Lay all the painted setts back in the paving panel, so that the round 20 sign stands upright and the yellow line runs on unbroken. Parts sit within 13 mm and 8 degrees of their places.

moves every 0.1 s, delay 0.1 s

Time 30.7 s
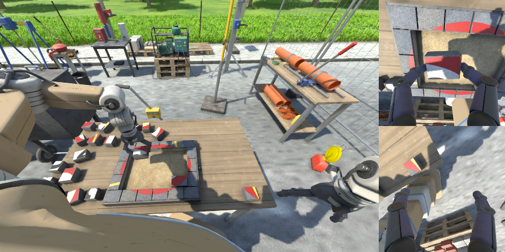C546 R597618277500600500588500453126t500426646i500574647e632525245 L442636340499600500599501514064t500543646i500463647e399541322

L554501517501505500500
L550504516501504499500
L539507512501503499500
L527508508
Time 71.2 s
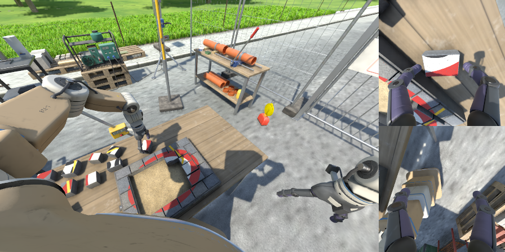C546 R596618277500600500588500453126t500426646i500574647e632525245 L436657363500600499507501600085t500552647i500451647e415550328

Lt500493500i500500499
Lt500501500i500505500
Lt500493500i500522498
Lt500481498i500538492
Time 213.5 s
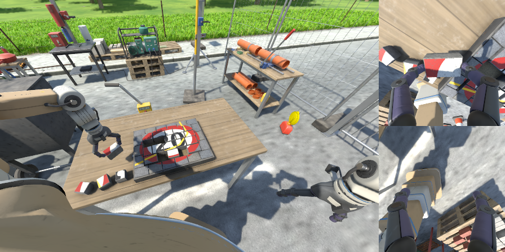C546 R597618277500600500588500453126t500426646i500574647e632525245 L405636344500600500564500577071t500547646i500460647e377542301

L554498530500527500500
L553499530501525500500
L550502528501522500500
L545504525501519500500
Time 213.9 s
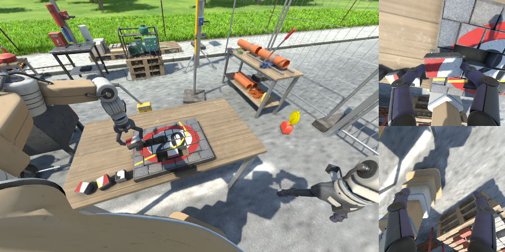C546 R597618277500600500588500453126t500426646i500574647e632525245 L428637358500600500589500546071t500547646i500460647e395543319

L532506518501513500500
L520506511501508499500
L509503504
hold
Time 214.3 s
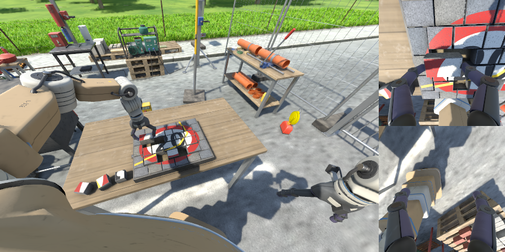C547 R596618277500600500588500453126t500426646i500574647e632525245 L440640365500600500595500530071t500547646i500460647e409545326

hold
hold
hold
hold
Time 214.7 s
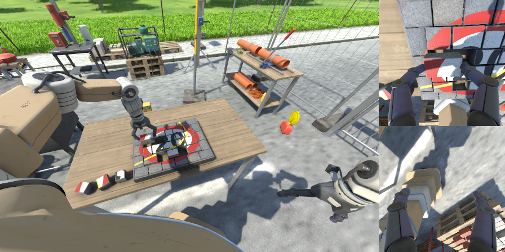C546 R596618277500600500588500453126t500426646i500574647e632525245 L440640365501600501595499530071t500547646i500460647e410545327

L499497498500500501500
hold
L500497499500500500500
hold
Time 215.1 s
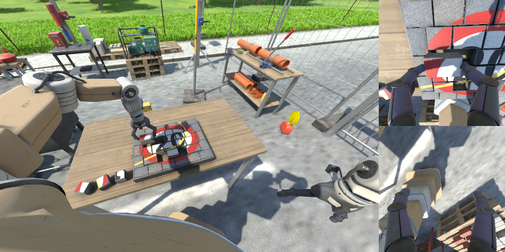C547 R596618277500600500588500453126t500426646i500574647e632525245 L440640365500600501595500530071t500547646i500460647e410545327

hold
hold
L501502498
L501507497
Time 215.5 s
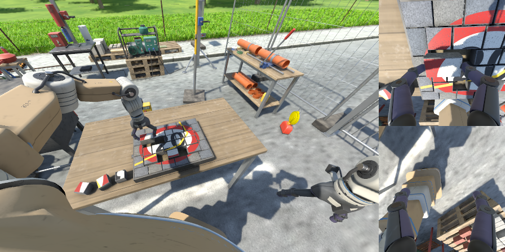C547 R596618277500600500588500453126t500426646i500574647e632525245 L440641365500600501595500530071t500547646i500460647e411545327

L501512497
L501516498
L500516498500500500500
L500514498
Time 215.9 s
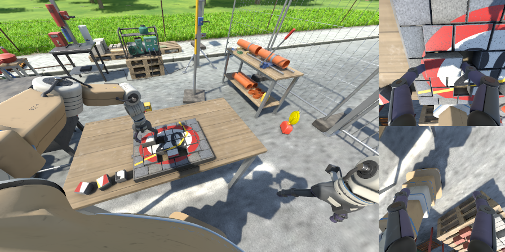C546 R596618277500600500588500453126t500426646i500574647e632525245 L440648365500600500595500530071t500547646i500460647e412549327

L500510498
L500507498
L500504498
L500502499
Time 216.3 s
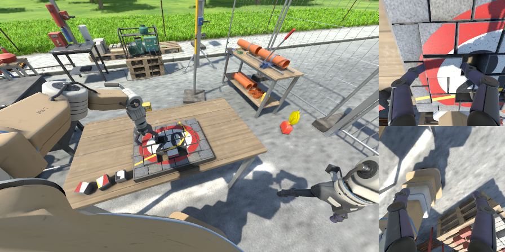C547 R596618277500600500588500453126t500426646i500574647e632525245 L440653364500600500595500530071t500547646i500460647e414552327

hold
hold
hold
Lt500494500i500509499
L500497499t500501500i500501500
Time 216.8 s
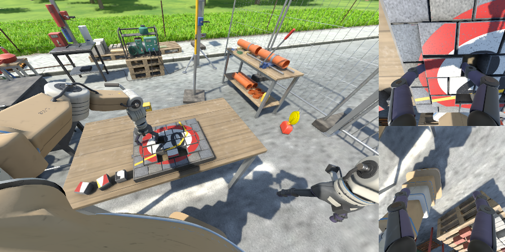C546 R596618277500600500588500453126t500426646i500574647e632525245 L440654365499600500595501530071t500547646i500460646e415553327

L500492499t500502500i500498500
L499484498500499499500t500504500i500496500
L496476494500494499500t500509500i500487500
L492471489500488500500t500506500
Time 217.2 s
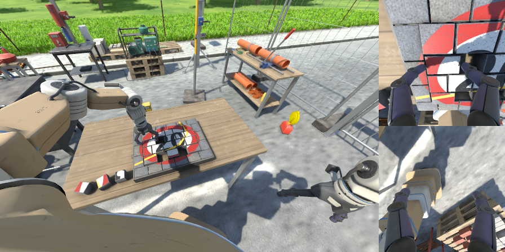C546 R596618277500600500588500453126t500426646i500574647e632525245 L440651365500600500595500531075t500549646i500458647e413551327

L484474480500480500500
L476480471499472500500
L470489463499465500500
L466494458499460500500i500499500
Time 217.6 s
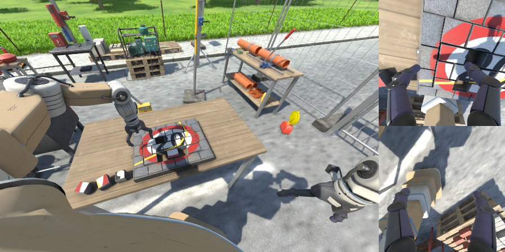C546 R596618277500600500588500453126t500426646i500574647e632525245 L434640357500600501583499556092t500555646i500447647e400546322

L466497458499457499500
L467499459499456499500
L468499461499456500500
L467499460499456500500
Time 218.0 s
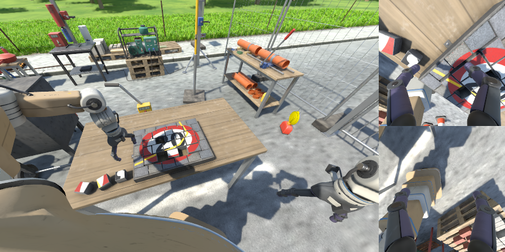C546 R597618277500600500588500453126t500426646i500574647e632525245 L420639340501600501535499594093t500555646i500446647e383545308

L466501458499456500500
L466503458499457500500
L467508460499462500500
L470513464500468500500
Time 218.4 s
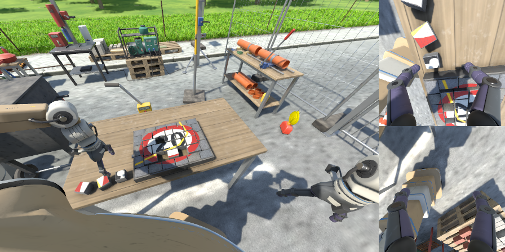C546 R597618277500600500588500453126t500426646i500574647e632525245 L405640323500600500470500596093t500555646i500446647e371542292

L480514475500478500500
L489513485500486500500
L496508493500494500500
hold
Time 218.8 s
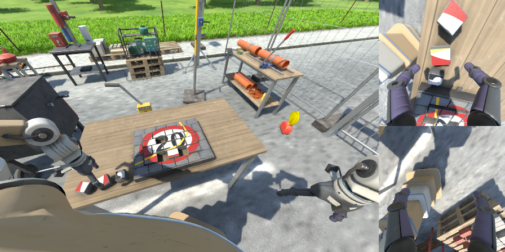C546 R597618278500600500588500453126t500426646i500574647e632525246 L396647312500600500438500579093t500555646i500446647e368539284

hold
L500498499
L500499499t500493500i500506500
L501507499t500487500i500512500
L501515498i500512500
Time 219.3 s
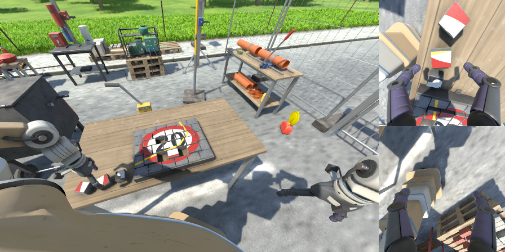C546 R597618278500600500588500453126t500426646i500574647e632525246 L395648311500600500437500578086t500551646i500449647e368539283

L501519498t500493500i500512500
L501519498t500497500i500512500
L500515498t500497500i500510500
L500509498t500492500i500505500
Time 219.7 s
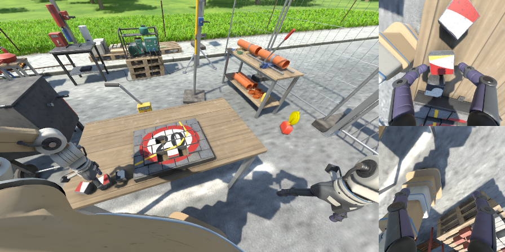C546 R597618278500600500588500453126t500426646i500574647e632525245 L395657311500600500437500578061t500542646i500464647e370542288

Lt500497500i500504499
L500500499t500489498i500518495
Lt500480495i500534488
Lt500471491i500543481
